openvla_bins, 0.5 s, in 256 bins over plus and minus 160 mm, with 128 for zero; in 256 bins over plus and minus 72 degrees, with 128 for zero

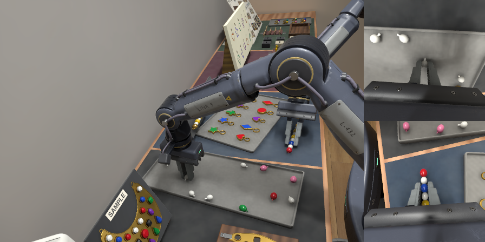R 344 64 909, -15 99 3, -87 -15 46, 15. L 16 156 846, 17 80 58, -87 -16 47, 12. Base. Camera 1440, -14 -84 -53

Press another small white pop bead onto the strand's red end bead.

128 128 128 128 128 128 0 129 110 116 129 133 131 0 128 128 128
